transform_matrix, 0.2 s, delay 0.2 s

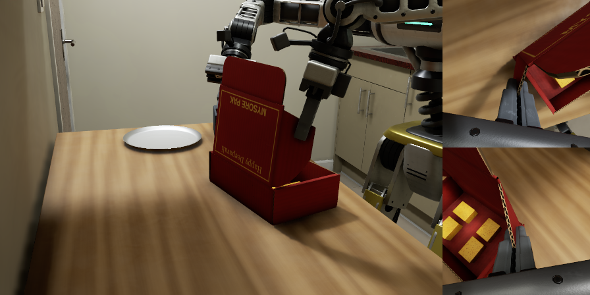R 530 -144 159, 51 47 -72, 74 -66 9, 2. L 527 132 177, 23 -13 -96, -73 -68 -9, 2. Base. Camera 1010 728 405, -46 -83 -32, -88 48 1
right matrix: 0.437 0.743 0.507 0.530 0.578 -0.664 0.474 -0.144 0.689 0.086 -0.719 0.159; gripper: 0.002
left matrix: 0.648 -0.725 0.235 0.527 -0.719 -0.683 -0.127 0.132 0.252 -0.087 -0.964 0.177; gripper: 0.002
base: 0.000 0.000 0.000

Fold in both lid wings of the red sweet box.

right matrix: 0.550 0.367 0.751 0.508 0.292 -0.926 0.239 -0.127 0.783 0.088 -0.616 0.148; gripper: 0.000
left matrix: 0.857 -0.336 0.392 0.503 -0.342 -0.938 -0.056 0.117 0.386 -0.086 -0.918 0.169; gripper: 0.000
